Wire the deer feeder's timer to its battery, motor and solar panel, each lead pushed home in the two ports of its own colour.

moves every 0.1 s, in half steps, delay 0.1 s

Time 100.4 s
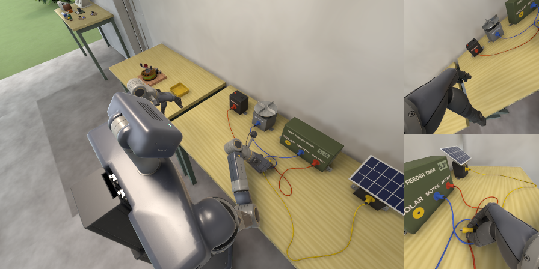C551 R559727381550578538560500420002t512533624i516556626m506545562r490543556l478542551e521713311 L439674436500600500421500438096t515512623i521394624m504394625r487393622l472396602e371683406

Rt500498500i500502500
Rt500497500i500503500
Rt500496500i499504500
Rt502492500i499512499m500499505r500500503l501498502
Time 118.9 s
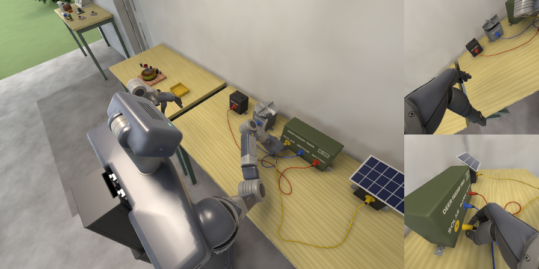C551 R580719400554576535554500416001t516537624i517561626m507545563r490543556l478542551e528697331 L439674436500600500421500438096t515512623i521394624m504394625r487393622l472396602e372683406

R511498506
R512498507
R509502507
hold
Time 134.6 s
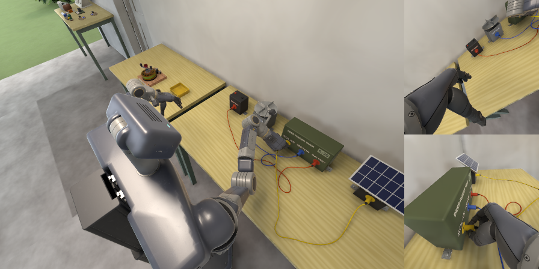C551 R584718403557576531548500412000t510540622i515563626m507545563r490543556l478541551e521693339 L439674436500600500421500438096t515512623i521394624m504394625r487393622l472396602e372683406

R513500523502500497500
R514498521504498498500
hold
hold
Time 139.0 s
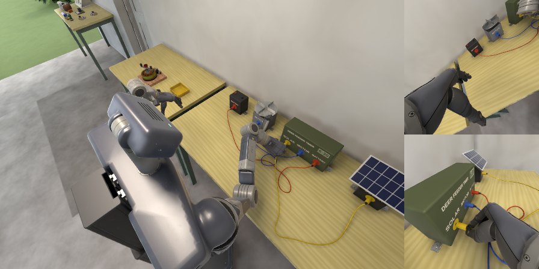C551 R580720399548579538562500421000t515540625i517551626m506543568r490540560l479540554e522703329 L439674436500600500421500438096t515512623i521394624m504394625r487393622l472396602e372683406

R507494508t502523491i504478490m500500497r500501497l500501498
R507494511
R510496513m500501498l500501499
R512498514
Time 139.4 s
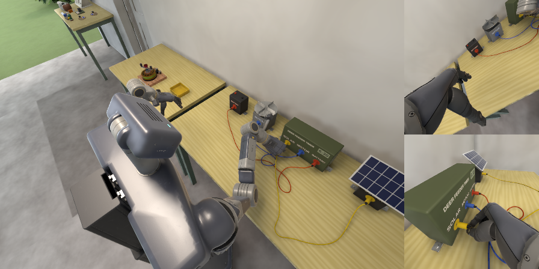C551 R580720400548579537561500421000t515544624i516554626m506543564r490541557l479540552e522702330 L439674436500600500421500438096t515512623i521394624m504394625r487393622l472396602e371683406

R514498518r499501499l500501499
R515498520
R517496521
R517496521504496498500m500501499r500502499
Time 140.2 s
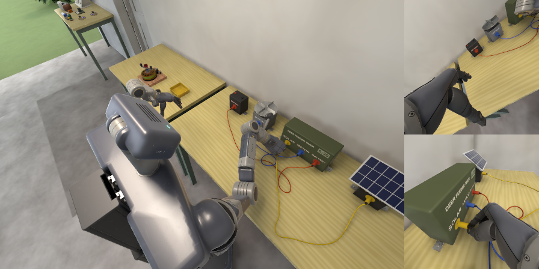C551 R580720400548580536561500421000t514545624i516555626m506545563r490543556l478542551e522700331 L438674436500600500421500438096t515512623i521394624m504394625r487393622l472396602e371683406

R520498526
R518496522
hold
hold
R519496521
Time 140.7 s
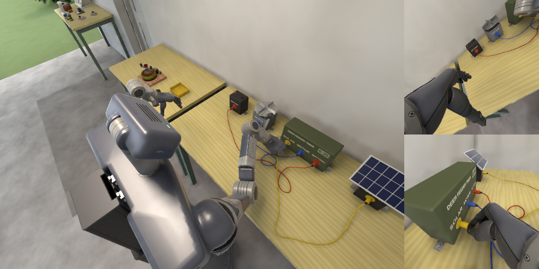C551 R581720401548580536561500421000t514545623i516555627m506545562r490543556l478542551e522700332 L438674436500600500421500438096t515512623i521394624m504394625r487393622l472396602e372683406

R519498521
R519498521
hold
hold
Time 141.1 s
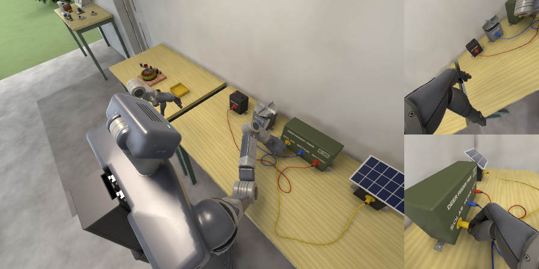C551 R581721401548580537561500421000t512547623i516555627m506545562r490543556l478542551e522700332 L439674436500600500421500438096t515512623i521394624m504394625r487393622l472396602e371683406

hold
hold
R508490509t505514494i505475490m500500501r500500501
R504492501t504502498i503487495m500499504r500498504l501499503
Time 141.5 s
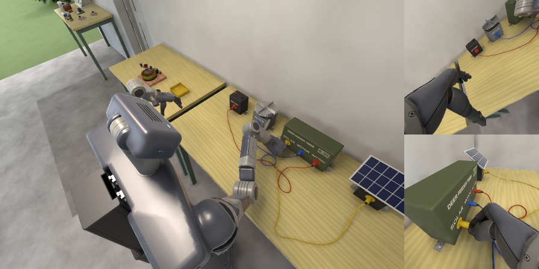C551 R581722401547580537561500421000t512547623i516556627m506545562r490543556l478542551e522700332 L439674436500600500421500438096t515512623i521394624m504394625r487393622l472396602e371683406

R499494494t503487501i500504499m500498507r500496505
R494494488t502480501i499513499m500499507r500498508l501498507
R496494489t501480502i498517500r500499506l500499504
Rt500488501i498514499m500500502
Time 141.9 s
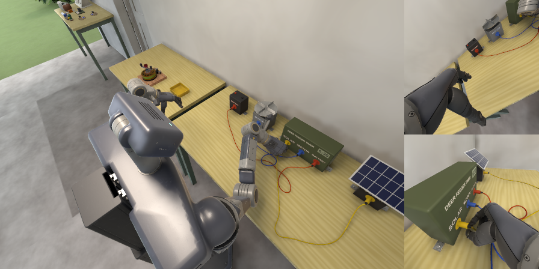C551 R581721400548579539562501422005t515533624i516562626m506544570r490540563l479540556e522702329 L439674437500600500422500438096t515512623i521394624m504394625r487393622l472396602e371683406

R498502496t500496501i499504500m500500502r500500502l500500502
Ri500498500m500500502
Rm500500502r500500501
Rm500500502l500500501
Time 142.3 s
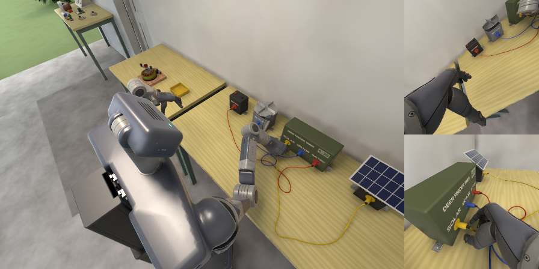C551 R581721400548579539562500422016t515525625i515570626m506544572r490540566l479539559e522703329 L439674436500600500421500438096t515512623i521394624m504394625r487393622l472396602e372683406

R492490491m500500502
R481470479500498500500
R469454465500492500500
R462444452500482500500
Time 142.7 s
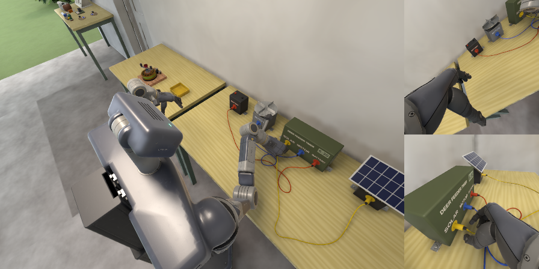C551 R578716397547579539564500423015t515525625i515568626m506544574r490540566l478539559e521704328 L439674436500600500421500438096t515512623i521394624m504394625r487393622l472396602e371683406

R460440438500474500500
R461442431500470500500
R462446429500470500500
R463448430500472500500
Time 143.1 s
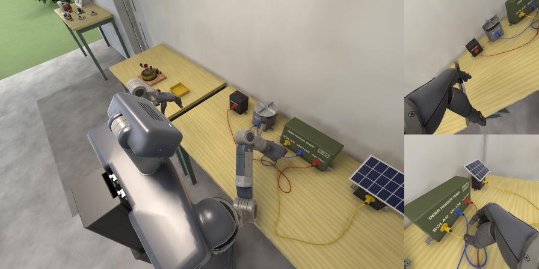C551 R569703384539579548578500437015t515525625i515568626m506544574r490540566l478539559e520711317 L439674436500600500421500438096t515512623i521394624m504394625r487393622l472396602e371683406

R469456440500476500500e502512466
R474466452498480499500
R485478468498486499500
R494492485
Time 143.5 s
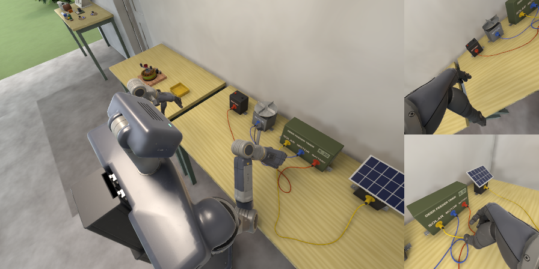C551 R562694372530579554587500451015t515525625i515568626m506544574r490540566l478539559e519715309 L439674436500600500421500438096t515512623i521394624m504394625r487393622l472396602e371683406

hold
hold
hold
hold
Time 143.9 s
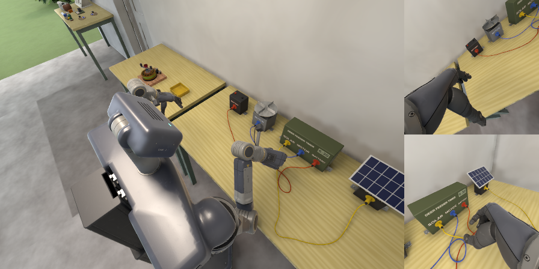C551 R562693371529579554588500453015t515525625i515568626m506544574r490540566l478539559e519715308 L439674436500600500421500438096t515512623i521394624m504394625r487393622l472396602e372683406

hold
hold
hold
hold
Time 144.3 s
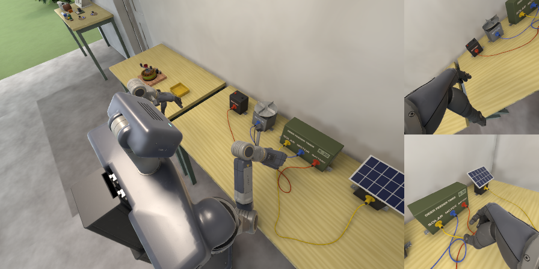C551 R562693371529579554588500452015t515525625i515568626m506544574r490540566l478539559e519715308 L439674436500600500421500438096t515512623i521394624m504394625r487393622l472396602e372683406

done
